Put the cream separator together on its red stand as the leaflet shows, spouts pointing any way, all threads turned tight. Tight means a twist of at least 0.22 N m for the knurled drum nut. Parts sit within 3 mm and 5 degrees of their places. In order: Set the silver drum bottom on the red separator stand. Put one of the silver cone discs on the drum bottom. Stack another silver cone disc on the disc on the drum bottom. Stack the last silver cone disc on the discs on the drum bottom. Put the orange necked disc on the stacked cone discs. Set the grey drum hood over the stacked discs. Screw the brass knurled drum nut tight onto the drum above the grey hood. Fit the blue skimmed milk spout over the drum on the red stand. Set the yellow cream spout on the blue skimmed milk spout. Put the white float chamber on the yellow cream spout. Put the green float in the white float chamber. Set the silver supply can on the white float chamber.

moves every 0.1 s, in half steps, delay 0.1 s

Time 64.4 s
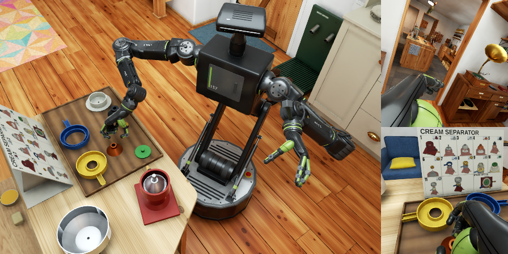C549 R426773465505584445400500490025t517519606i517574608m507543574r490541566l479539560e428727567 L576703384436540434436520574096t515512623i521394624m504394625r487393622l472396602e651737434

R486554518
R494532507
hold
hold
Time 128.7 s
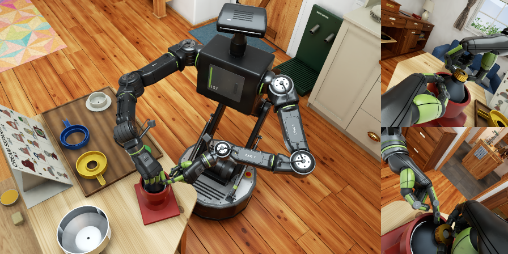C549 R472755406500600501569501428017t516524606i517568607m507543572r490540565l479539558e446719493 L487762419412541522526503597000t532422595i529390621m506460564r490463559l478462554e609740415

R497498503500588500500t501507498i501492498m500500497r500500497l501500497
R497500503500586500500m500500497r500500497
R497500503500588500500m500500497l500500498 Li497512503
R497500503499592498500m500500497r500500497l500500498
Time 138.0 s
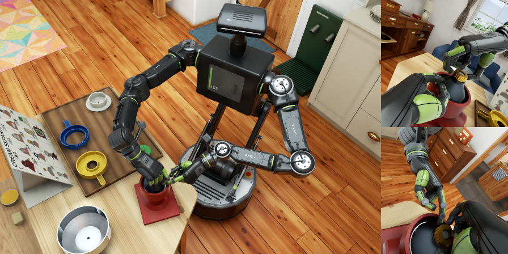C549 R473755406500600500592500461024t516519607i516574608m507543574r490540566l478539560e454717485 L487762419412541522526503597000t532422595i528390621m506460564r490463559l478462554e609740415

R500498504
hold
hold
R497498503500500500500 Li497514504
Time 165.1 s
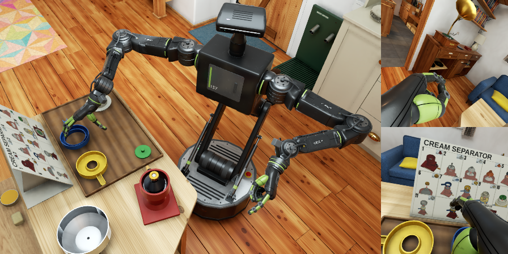C549 R395765466506590457405492471096t515467610i521626610m504626612r488627608l470622587e428718569 L551733378412542479477501597000t532422594i529390621m506460564r490463559l478462554e659717439

R433536554493532492500
R433540554493530492500
R438548550493530492500
R452552538496524495500
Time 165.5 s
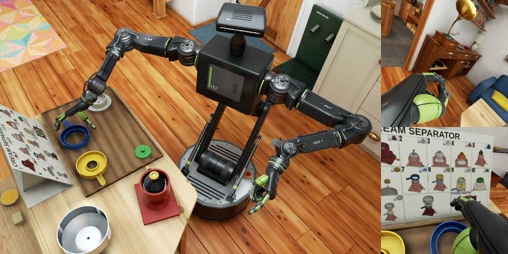C549 R380773478500587451400498495096t515467610i521626610m504626612r488627608l470622587e430719574 L551733378412542479477501597000t532422594i529390621m506460564r490463559l478462554e659717439

R473550523499512498500
R487536511500504500500
R497516503
hold
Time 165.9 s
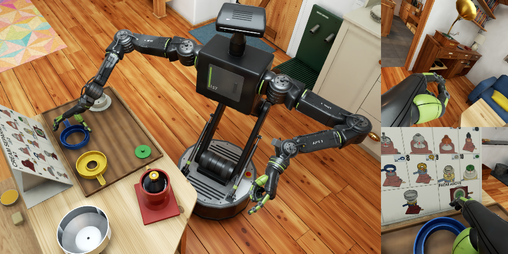C549 R374783482498587450400500503096t515467610i521626610m504626612r488627608l470622587e430721573 L551733378412542479477501597000t532422594i529390621m506460564r490463559l478462554e659717439

R503498501500500500500
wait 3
R501496497 L502500499
hold
hold
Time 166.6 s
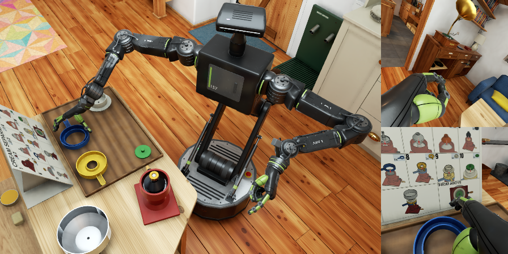C549 R374783482498587450400500504096t515467610i521626610m504626612r488627608l470622587e430722573 L551734378412542478477501597000t532422594i529390621m506460564r490463559l478462554e659717439

L502498499
hold
R501500502
R500514504
R497530508499500498500
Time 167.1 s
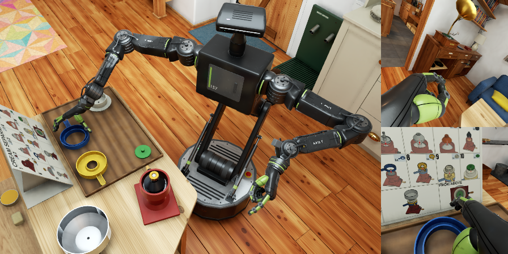C549 R374784482498587450400499503096t515467610i521626610m504626612r488627608l470622587e430722573 L551734378412542479477501597000t532422594i529390621m506460564r490463559l478462554e659717439

R498536505
R499534503t500503503i500495504m500495504r500494504l501495505e496502489
R501526502t500506504
R500516500i500495504m500495504r500495504
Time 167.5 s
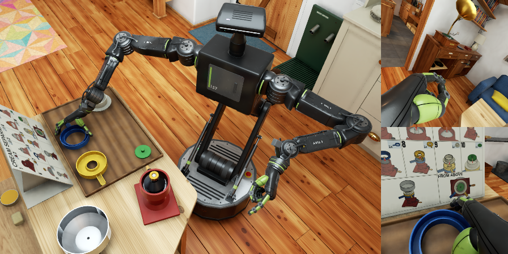C549 R373791483499587450400501503096t515468611i521624612m504624614r488624610l471620590e429723571 L551734378412542479477501597000t532422594i529390621m506460564r490463559l478462554e659717439

Ri500495504m500495504r500496504l501497503
Rt499497498i500495504m500495504r500496503l501497503
Ri500499500m500495504r500495504
Rt500506504i500495502m500499500r500495503l500496504
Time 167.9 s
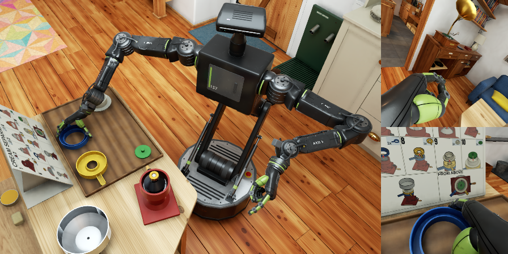C549 R373793483499586450400500503096t516469612i521620616m504619618r488619614l472615594e429723570 L551734378412542479477501597000t532422594i529390621m506460564r490463559l478462554e659717439

Rt501518510i499493503m500499499
Rt501527512i499488504m500496499
Rt500523509i499489504r500496502
R500500500t499524508i499485506m500491503r500494502l500497502
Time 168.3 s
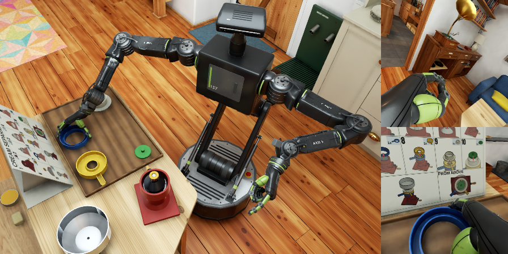C549 R373793483499587450400501503096t517475616i521618616m504618618r488616617l472612597e429723570 L551734378412542479477501597000t532422594i529390621m506460564r490463559l478462554e659717439

Rt498521507
Ri500484507r500493502
Rr501495502l498500500
R502496499
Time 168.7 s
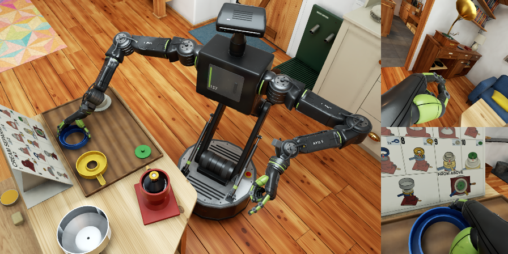C549 R373793483498587450400500503096t518477617i521618617m503617619r487614617l473609599e429723570 L551734378412542479477501597000t532422594i529390621m506460564r490463559l478462554e659717439

R502490499t495520507m501492502r501495502
R502472499
R504450499t495519506i500484506r501494502l499501499
R515428490
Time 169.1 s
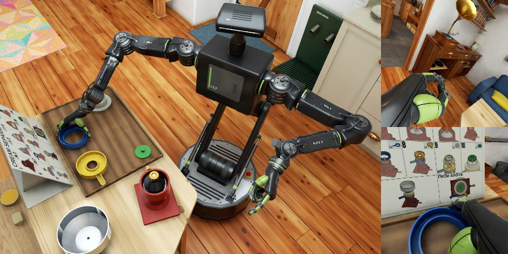C549 R373789483499587450400500504096t517476617i521618617m503617619r487614617l472609599e429722571 L551734377412542479477501597000t532422594i529390621m506460564r490463559l478462554e659717439

R532416477500498500500
R554422462500494500500
R572434447500492500500
R578442440500492500500t496519506m502492502r501493502
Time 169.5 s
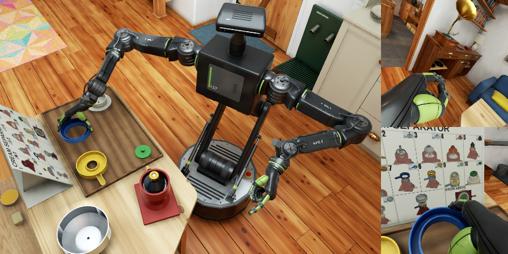C549 R384772475500586450400500500096t517477617i521618617m503617619r487614617l472609599e429720572 L551734378412542478477501597000t532422594i529390621m506460564r490463559l478462554e659717439

R578444440500492500500
R579448439500492500500
R579452439500494500500e487492449
R581452439500494500500e487488445
